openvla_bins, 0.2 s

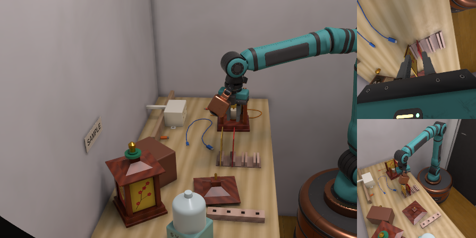R 218 -5 1603, 6 88 47, 93 13 -35, 27. Camera 1723, -5 -89 -46

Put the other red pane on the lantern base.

126 151 117 126 107 117 62
